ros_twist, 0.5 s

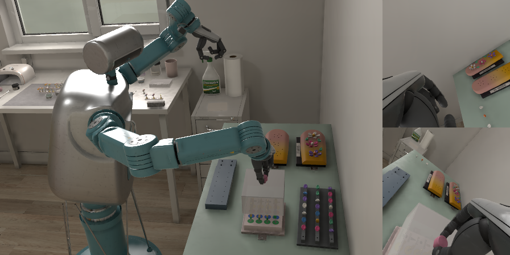R 582 -449 149, 3 4 -100, 58 82 5, 8, tips 15 30 124, 15 61 126, 7 45 62. L 515 83 336, 0 0 -100, -100 0 0, 7, tips 18 -31 106, 18 -63 108, 7 -43 74. Base. Camera 338 -1524 879, 4 89 -45, 99 -9 -9

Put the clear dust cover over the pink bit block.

right_twist: {linear: {x: -0.002, y: -0.008, z: -0.055}, angular: {x: 0.00, y: 0.00, z: 0.00}}
right_gripper: {position: 0.000}
right_thumb: {thumb_x: 0.002, thumb_y: 0.001, thumb_z: 0.000}
right_index: {index_x: 0.000, index_y: 0.000, index_z: 0.000}
right_middle: {middle_x: 0.000, middle_y: 0.000, middle_z: 0.000}
left_twist: {linear: {x: 0.000, y: 0.000, z: 0.000}, angular: {x: 0.00, y: 0.00, z: 0.00}}
left_gripper: {position: 0.007}
left_thumb: {thumb_x: 0.000, thumb_y: 0.000, thumb_z: 0.000}
left_index: {index_x: 0.000, index_y: 0.000, index_z: 0.000}
left_middle: {middle_x: 0.000, middle_y: 0.000, middle_z: 0.000}
cmd_vel: {linear: {x: 0.000, y: 0.000}, angular: {z: 0.000}}
